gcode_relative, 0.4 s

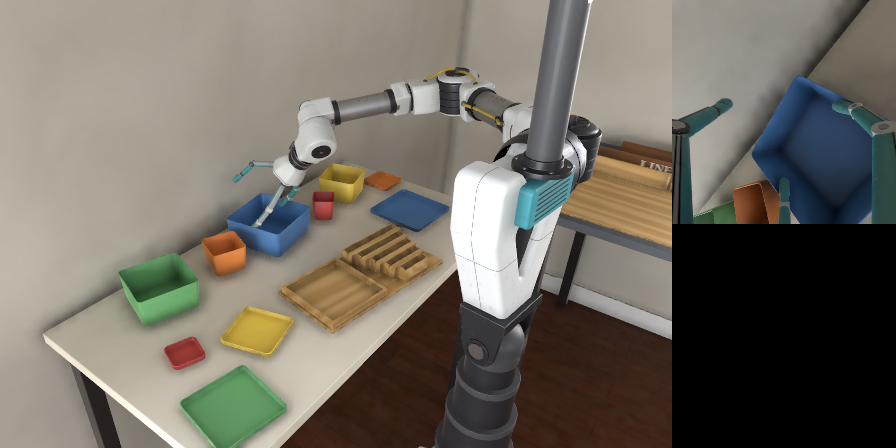R 735 -10 96, 61 20 -76, -73 -23 -64, 154, tips 0 -86 199, 70 42 201, -70 42 201. Base. Camera -340 767 844, 60 -60 -53, -70 -71 1

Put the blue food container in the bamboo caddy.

G91 G1 X0.4 Y0.4 Z24.9 A0.0 B0.0 C0.0 S168.7
M100 (index) 2.7 0.9 -0.9
M100 (middle) -2.4 0.7 -0.8
